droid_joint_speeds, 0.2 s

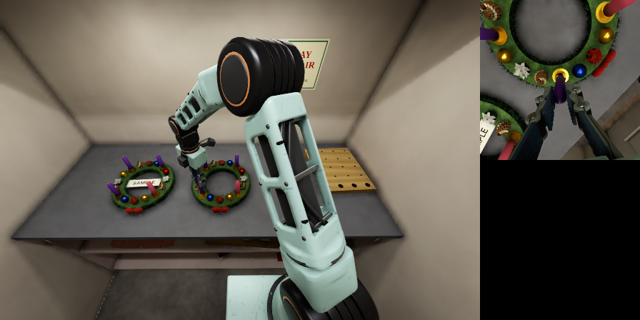R joints -24 37 16 97 -13 48 84, 452 303 141, 0 0 -100, -63 -78 0, 18. Torso joints 389. Base. Camera 1 135 727, 70 0 -72, -1 -100 0

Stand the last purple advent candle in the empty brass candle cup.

[0.01, 0.11, 0.01, 0.01, -0.07, -0.11, 0.05, 0.93, 0.000, 0.000, 0.000, 0.00]
